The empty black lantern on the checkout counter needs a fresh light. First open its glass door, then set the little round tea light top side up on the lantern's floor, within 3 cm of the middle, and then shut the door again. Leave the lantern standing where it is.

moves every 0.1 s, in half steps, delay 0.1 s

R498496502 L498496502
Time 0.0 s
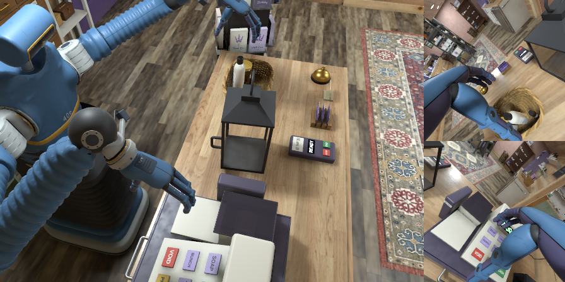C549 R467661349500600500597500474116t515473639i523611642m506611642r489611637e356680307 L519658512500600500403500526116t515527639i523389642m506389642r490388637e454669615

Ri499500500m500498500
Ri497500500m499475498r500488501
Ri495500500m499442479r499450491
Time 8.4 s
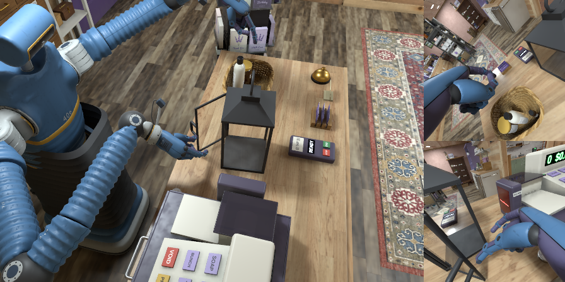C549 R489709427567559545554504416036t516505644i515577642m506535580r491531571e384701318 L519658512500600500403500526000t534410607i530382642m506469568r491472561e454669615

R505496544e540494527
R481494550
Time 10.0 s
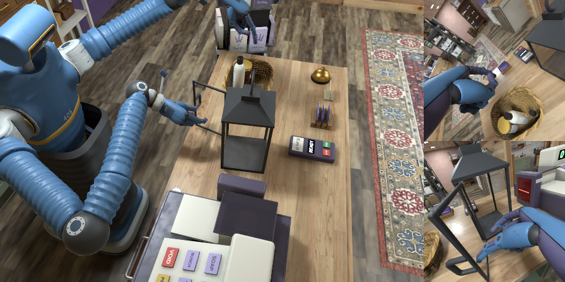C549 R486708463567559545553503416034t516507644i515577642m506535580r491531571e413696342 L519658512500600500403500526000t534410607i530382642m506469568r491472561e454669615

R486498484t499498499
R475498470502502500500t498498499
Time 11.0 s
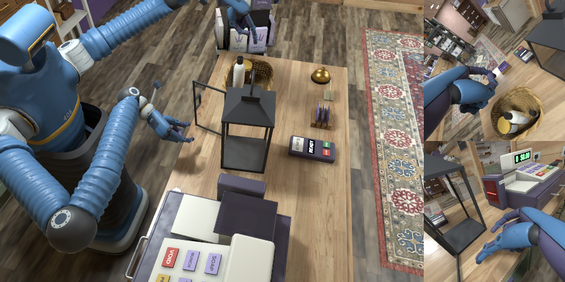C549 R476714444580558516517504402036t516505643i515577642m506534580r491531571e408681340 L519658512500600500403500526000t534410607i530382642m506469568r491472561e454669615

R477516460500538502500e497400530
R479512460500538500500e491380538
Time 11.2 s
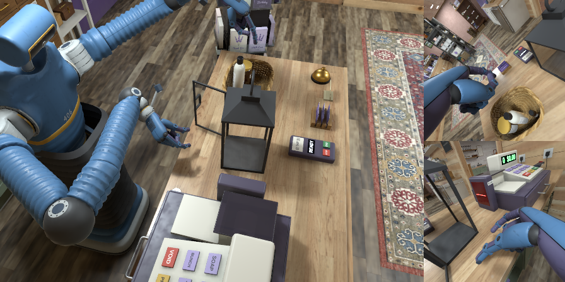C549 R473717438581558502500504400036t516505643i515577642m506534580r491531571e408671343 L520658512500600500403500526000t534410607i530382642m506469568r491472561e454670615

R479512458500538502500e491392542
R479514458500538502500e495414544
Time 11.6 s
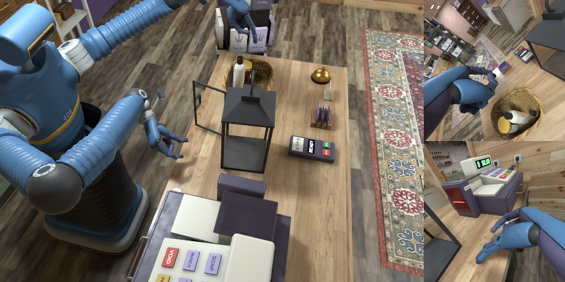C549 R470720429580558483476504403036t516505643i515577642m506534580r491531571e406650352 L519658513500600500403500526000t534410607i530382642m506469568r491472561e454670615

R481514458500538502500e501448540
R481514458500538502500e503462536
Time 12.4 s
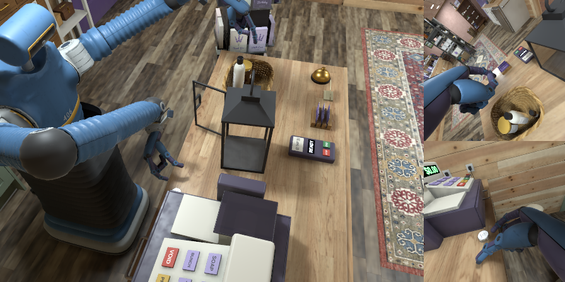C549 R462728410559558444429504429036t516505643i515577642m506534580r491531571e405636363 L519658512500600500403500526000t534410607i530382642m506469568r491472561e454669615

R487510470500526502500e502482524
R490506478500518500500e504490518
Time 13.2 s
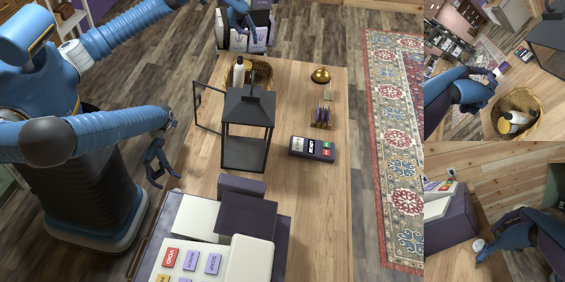C549 R461731404550559436420504440036t516505643i515577642m506534580r491531571e404631368 L519658512500600500403500526000t534410607i530382642m506469568r491472561e454669615

R514514480e506492518
R514514480t499502500i500499500e510510502
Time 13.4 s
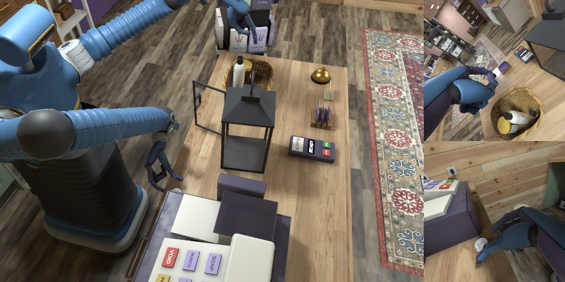C549 R463733401550559436420503440036t516505643i515577642m506534580r491531571e404629370 L519658513500600500403500526000t534410607i530382642m506469568r491472561e454669615

R512516480t499505500i500496500
R510516480t499501500i500499500
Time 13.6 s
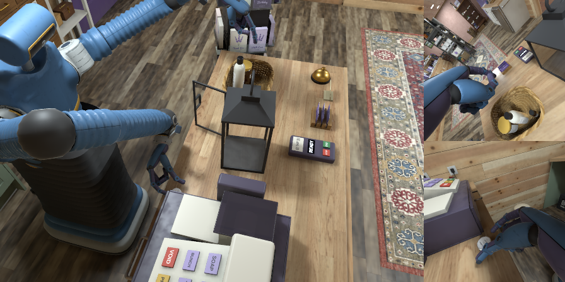C549 R464735400550559436420504440033t516507644i515575642m506535580r491531571e404631369 L519658513500600500403500526000t534410607i530382642m506469568r491472561e454669615

R508514484t499504501i500496500m500500498r500500498
R506512488t499502500i500499500m500499500r499500500
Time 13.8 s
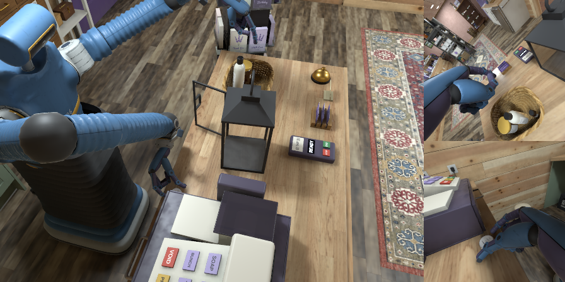C549 R466737398550559436420504440031t515508644i515573642m506535579r491531569e405632368 L519658512500600500403500526000t534410607i530382642m506469568r491472561e454669615

R502506494i500499500r500500501
Rt500504500i500497499m500499498r500500498
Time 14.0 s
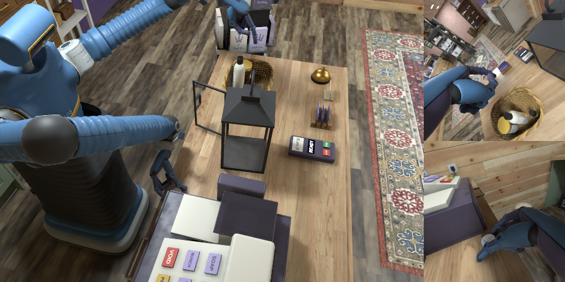C549 R466738397550559436420504440031t515508644i515573642m506535580r491531570e406633368 L519658513500600500403500526000t534410607i530382642m506469568r491472561e454669615

Rt499500500i500501500m500499501r501500500
Rt499504501i500497500m500499499r500500499
Rt499502500i499500501m501499501r500500502
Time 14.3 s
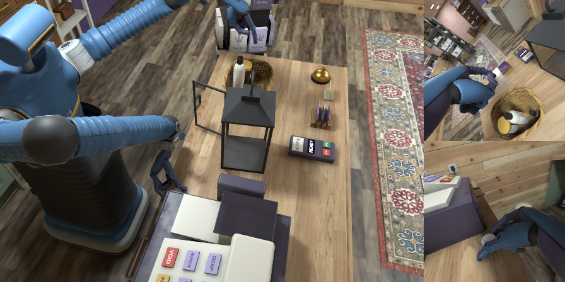C549 R466738397550559436420504440028t515510644i515571642m506535579r492531569e406633368 L519658513500600500403500526000t534410607i530382642m506469568r491472561e454669615

Rt500504500i500496500
Rt499504500i500496500r500500501
Rt499505500i500495500m500499501
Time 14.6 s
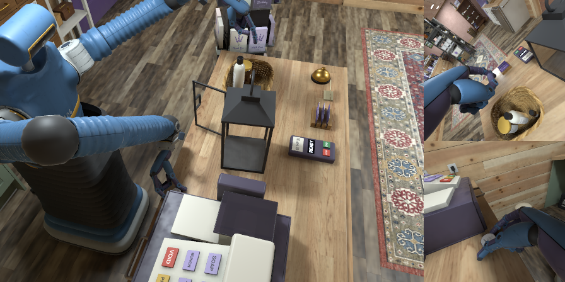C549 R466738397550559436420504440026t516511644i515569642m507535580r491531571e406633368 L519658512500600500403500526000t534410607i530382642m506469568r491472561e454669615

Rt499500500i500501500
Rt499504501i501497499m500499500r500500499
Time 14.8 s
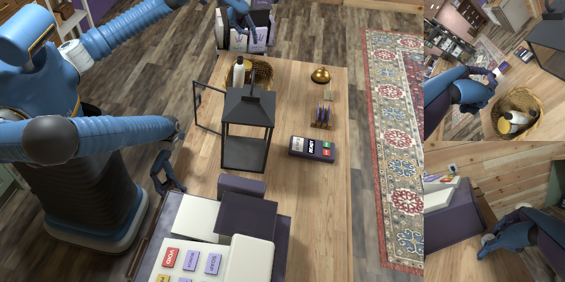C549 R466738397550559436420504440026t516511644i515569642m506535580r491531571e406633368 L519658512500600500403500526000t534410607i530382642m506469568r491472561e454669615

Rt499507501i501494498m500500496r500500496
hold
R498496498m500500496r500500496
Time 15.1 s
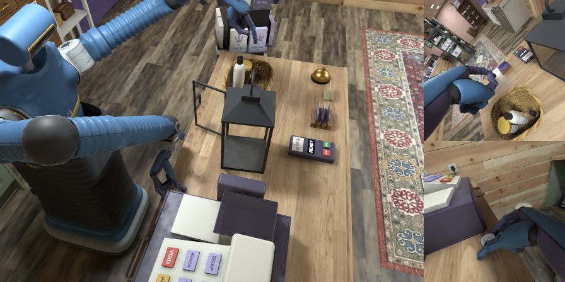C549 R466738397550559436420504440024t516513645i516568642m506536578r491532568e406633368 L519658512500600500403500526000t534410607i530382642m506469568r491472561e454669615

Rm500500496r500501496
Ri500494499m500500496
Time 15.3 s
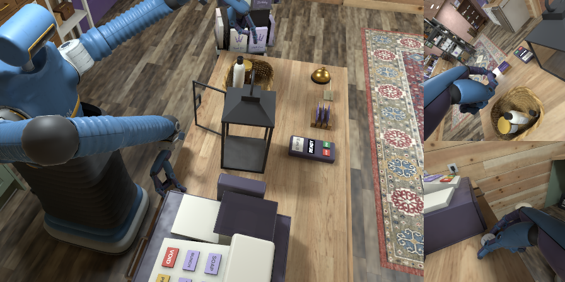C549 R466738397550559436420504440024t516513645i516568642m506536576r491532566e405633368 L519658512500600500403500526000t534410607i530382642m506469568r491472561e454669615

Rm501500496r500501497
R498488498m501500496r500501497
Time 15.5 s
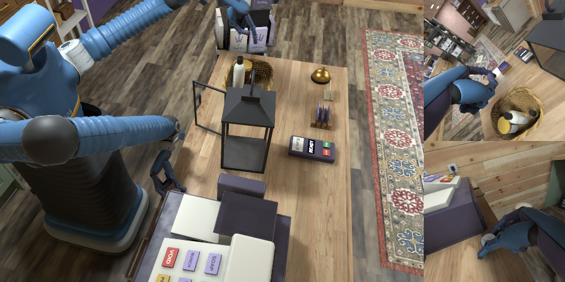C549 R466738397550559436420504440024t516513645i515568642m506536574r491532563e405633368 L519658512500600500403500526000t534410607i530382642m506469568r491472561e454669615

R498472500
R502460508500494500500m500500496r500501498
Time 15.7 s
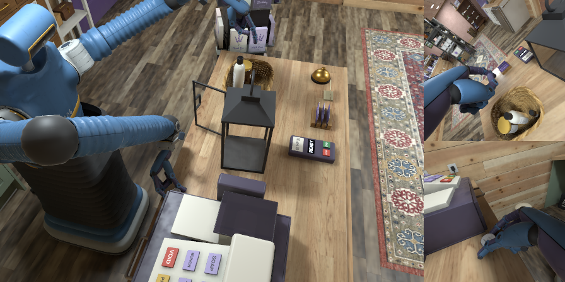C549 R466735397550559436420503440024t516513645i515568642m507536572r491533561e404631368 L519658512500600500403500526000t534410607i530382642m506469568r491472561e454669615

R508458518500486500500
R517468530500478500500
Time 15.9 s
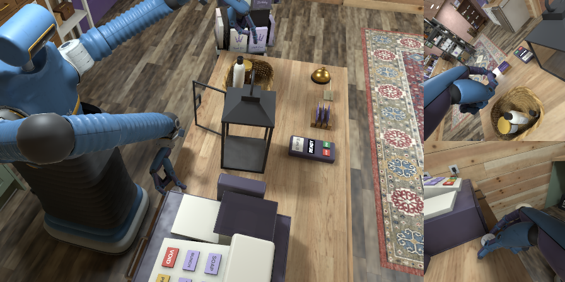C549 R467732399552559438422503438024t516513645i515568642m507537571r491534560e403629368 L519658512500600500403500526000t534410607i530382642m506469568r491472561e454669615

R525484540500470498500
R529494546500466498500e510494526
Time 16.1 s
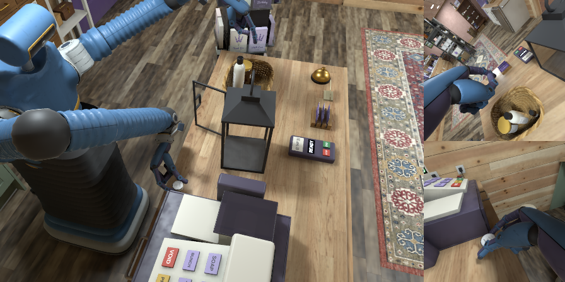C549 R469729403557559443428503431024t516513645i515568642m506537570r491534560e402628370 L519658513500600500403500526000t534410607i530382642m506469568r491472561e454669615

R529498548500464500500e510494524
R529496548500464500500e510496520
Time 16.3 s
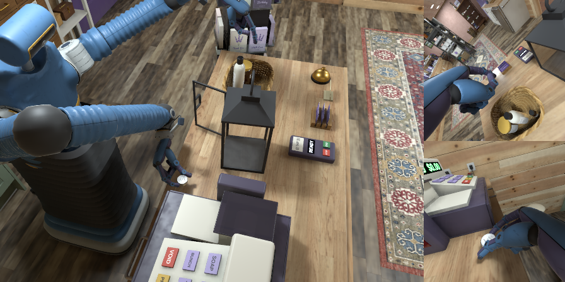C549 R473729408564559451437504422024t516513645i515568642m506537570r491534560e403626373 L519658512500600500403500526000t534410607i530382642m506469568r491472561e454670615

R529496548500464500500
R529498546500462500500
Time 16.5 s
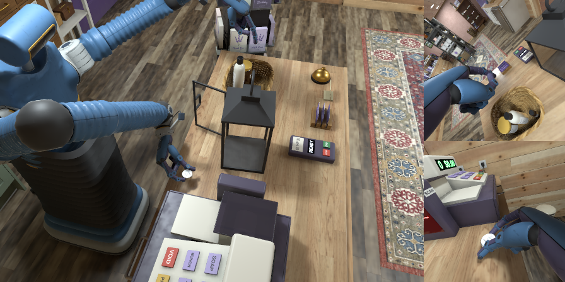C549 R477729414570559460448503415024t516513645i515568642m506537570r491534560e404626374 L519658513500600500403500526000t534410607i530382642m506469568r491472561e454669615

R529500546502462500500
R529498548502464498500
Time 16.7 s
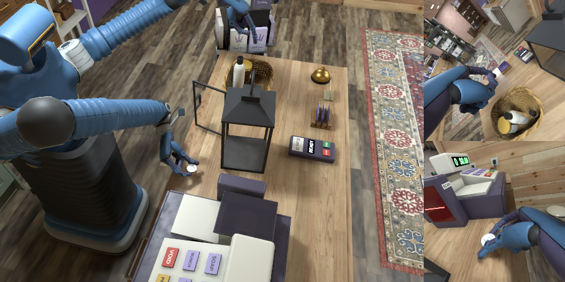C549 R481729420575559470461503408024t516513645i515568642m506537570r491534560e404626375 L519658513500600500403500526000t534410607i530382642m506469568r491472561e454669615

R531496547500464498500
R531496547500462500500e504502506
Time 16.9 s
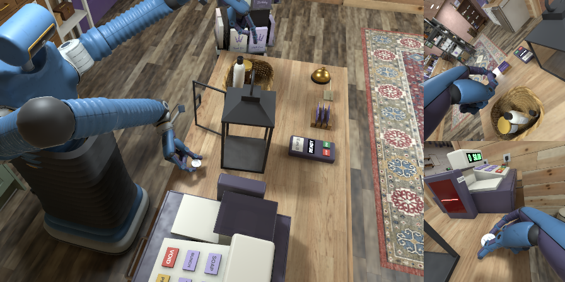C549 R484730425578559480473503404024t516513645i515568642m506537570r491534560e404626375 L519658512500600500403500526000t534410607i530382642m506469568r491472561e454669615

R531496545502462500500e502502502
R531498545502464500500
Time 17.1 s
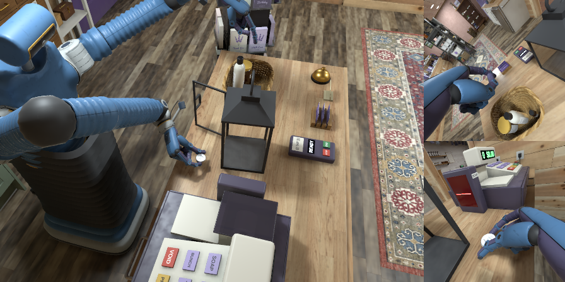C549 R488729431580559491486503401024t516513645i515568642m506537570r491534560e404625376 L519658513500600500403500526000t534410607i530382642m506469568r491472561e454669615

R533496543500464500500
R533498543500464500500
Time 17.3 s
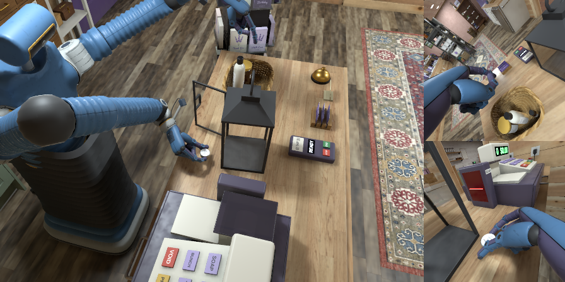C549 R493730438580559504503503400024t516513645i515568642m506537570r491534560e404626375 L519658513500600500403500526000t534410607i530382642m506469568r491472561e454669615

R531498541502466498500
R525496536502472498500e506510494
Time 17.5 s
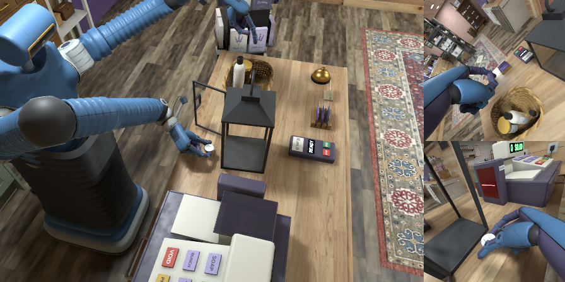C549 R496730443580559512512503401024t516513645i515568642m506537570r491534560e405627374 L519658512500600500403500526000t534410607i530382642m506469568r491472561e454669615

R518496526500478500500e504506498
R510496516500486500500
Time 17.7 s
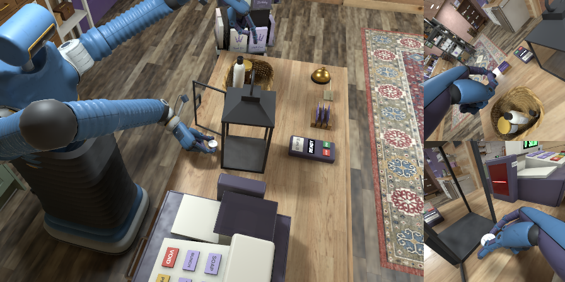C549 R499730447578559521524503403024t516513645i515568642m506537570r491534560e405627374 L519658512500600500403500526000t534410607i530382642m506469568r491472561e454669615

hold
hold
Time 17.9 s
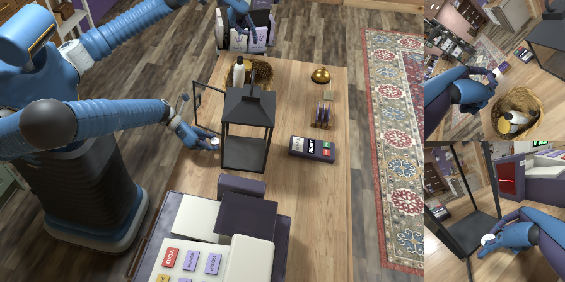C549 R500730448577559523526503403024t516513645i515568642m506537570r491534560e405627374 L519658513500600500403500526000t534410607i530382642m506469568r491472561e454669615

Rt501505501i500495499m500500498r500501500
R498496498
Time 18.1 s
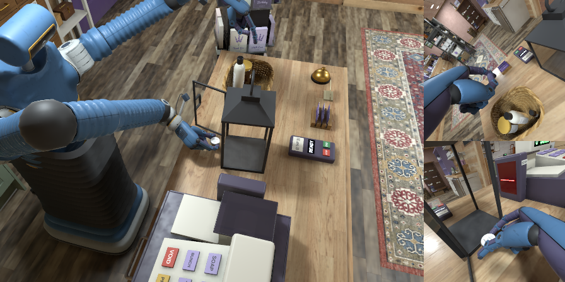C549 R499730448577559523526503403024t516514645i515568642m506537570r491534560e405627374 L519658512500600500403500526000t534410607i530382642m506469568r491472561e454669615

R508498498500498500500
R524500494t500505500i501493499e514524490
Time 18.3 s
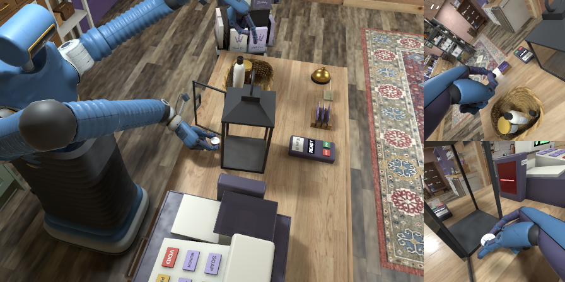C549 R500730448577559523526503404024t517514645i515568642m506537569r491535560e405627374 L519658512500600500403500526000t534410607i530382642m506469568r491472561e454669615

R538500491502498498500e522546474
R546500489e526552474
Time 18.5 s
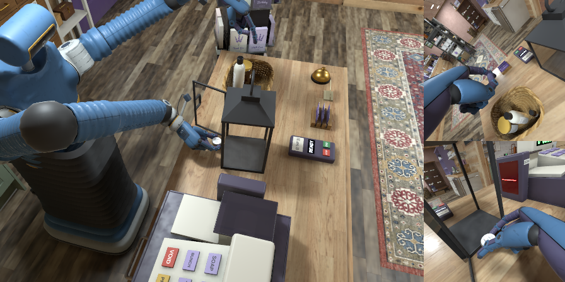C549 R503730448577559524527503404024t517514645i515568642m506537568r491535560e406631371 L519658513500600500403500526000t534410607i530382642m506469568r491472561e454670615

R548500487e524540490
R548500489
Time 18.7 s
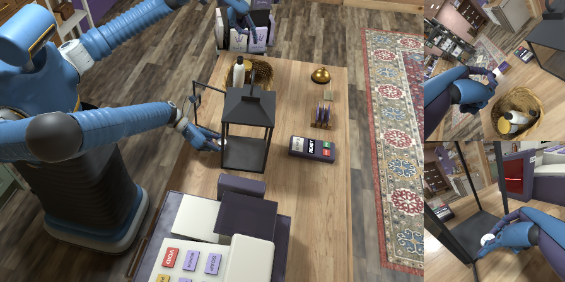C549 R509730447577559524527504404024t517513645i515567643m506537568r491535560e408635369 L520658512500600500403500526000t534410607i530382642m506469568r491472561e454669615

R546500491
R544500491
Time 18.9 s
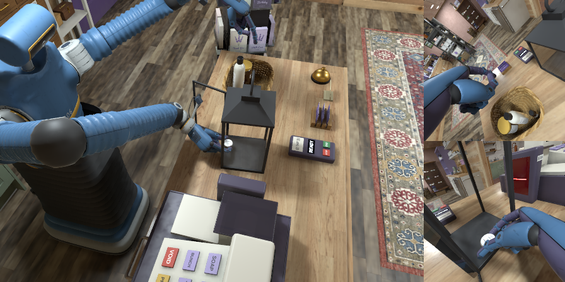C549 R515731446577559524527504404024t517513645i515567643m506537568r491535560e410637370 L519658512500600500403500526000t534410607i530382642m506469568r491472561e454669615

R538500491
R532502493
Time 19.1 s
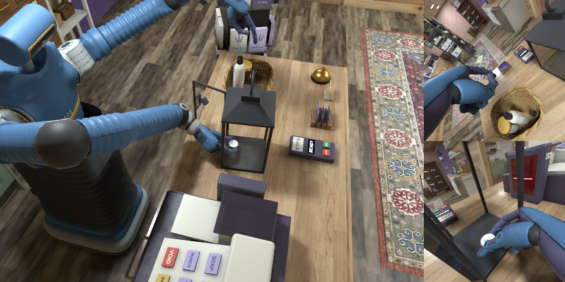C549 R519731445577558524527504404024t517513645i515567643m506537568r491535560e411639370 L519658513500600500403500526000t534410607i530382642m506469568r491472561e454669615

R524504494e516512514
R514510496e516512514
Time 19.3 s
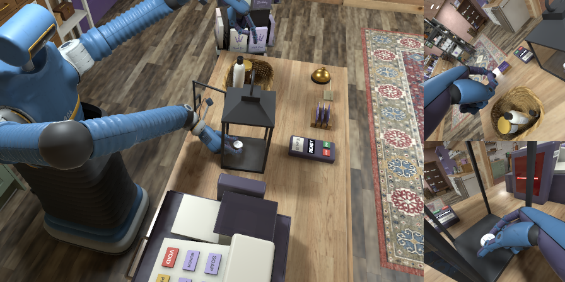C549 R522732445577558525527504404024t517513645i515567643m506537568r491535560e412639371 L519658512500600500403500526000t534410607i530382642m506469568r491472561e454669615

R506508498e514514508
Re510512504
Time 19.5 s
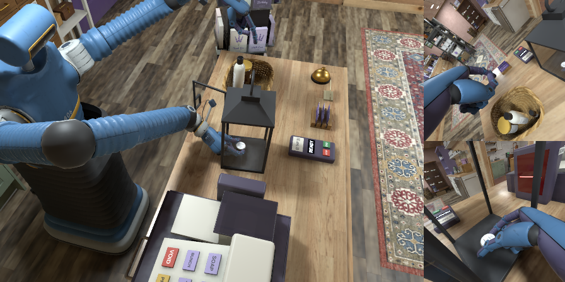C549 R524734444577558524527504404024t517513645i515567643m506537568r491535560e413640371 L519658513500600500403500526000t534410607i530382642m506469568r491472561e454669615

R498496498
hold
